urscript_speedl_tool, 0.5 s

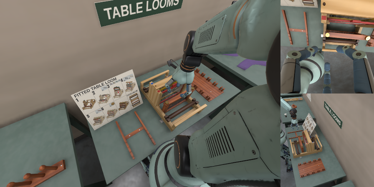R 191 440 341, 0 100 1, 100 0 9, 57, tips 0 -37 147, 32 18 146, -32 18 147. Base. Head -31 54. Camera 779, 0 81 59, 100 0 0

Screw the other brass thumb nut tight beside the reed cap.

halt
